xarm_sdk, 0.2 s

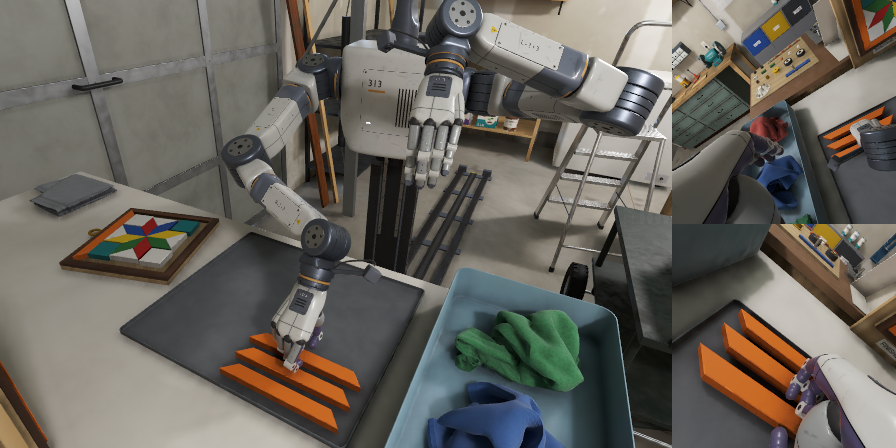R 674 -31 13, 1 1 -100, 98 -18 0, 19, tips 17 23 106, 17 71 107, 6 44 74, -10 40 66, -22 39 60. L 525 113 360, 0 0 -100, -100 0 0, 96, tips 15 12 123, 21 -106 124, 4 -106 125, -13 -107 122, -28 -104 102. Base. Camera 1144 156 608, -82 -24 -52, -29 96 3
right.set_servo_cartesian([674.0, -30.9, 12.9, 179.8, -0.3, 79.6])
right.set_gripper_position(166)
right.move_thumb(16.9, 23.4, 106.5)
right.move_index(16.8, 70.7, 107.5)
right.move_middle(6.4, 43.7, 74.0)
right.move_ring(-10.1, 40.5, 66.1)
right.move_little(-21.7, 39.4, 59.5)
left.set_servo_cartesian([524.9, 112.7, 359.6, 180.0, 0.0, -90.0])
left.set_gripper_position(850)
left.move_thumb(15.1, 12.0, 123.1)
left.move_index(21.1, -105.7, 124.2)
left.move_middle(4.0, -106.2, 125.3)
left.move_ring(-12.5, -106.9, 121.5)
left.move_little(-28.1, -104.4, 102.2)
base.move(0.0, 0.0, 0.0)

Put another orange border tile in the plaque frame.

right.set_servo_cartesian([674.0, -30.9, 12.1, 179.9, -0.3, 79.6])
right.set_gripper_position(116)
right.move_thumb(16.9, 28.4, 106.5)
right.move_index(17.8, 60.7, 107.5)
right.move_middle(6.4, 43.1, 73.7)
right.move_ring(-10.1, 40.5, 66.2)
right.move_little(-21.5, 39.4, 59.6)
left.set_servo_cartesian([525.3, 112.7, 359.4, 180.0, 0.0, -90.0])
